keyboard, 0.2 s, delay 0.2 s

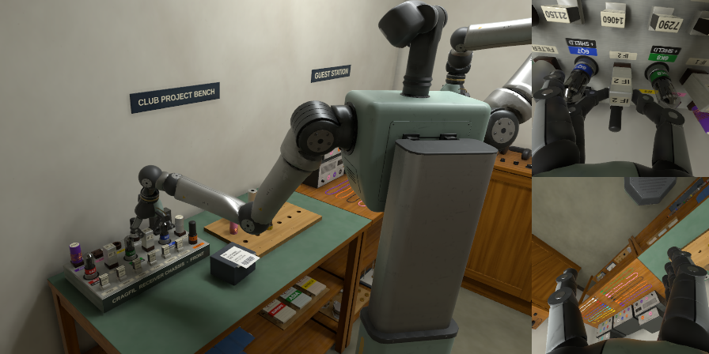R 652 343 1365, 0 100 0, -99 0 -14, 126, tips 0 -75 145, 23 74 147, 0 74 147, -23 74 147. L -386 717 1190, -18 97 19, -65 2 -76, 25, tips 0 22 144, 23 -83 143, 0 -20 145, -23 -77 145. Base. Camera 845, 1 38 92, 100 -4 0

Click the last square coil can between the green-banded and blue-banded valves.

L> r10 z2 thumb 0 3 0 middle 0 -4 1
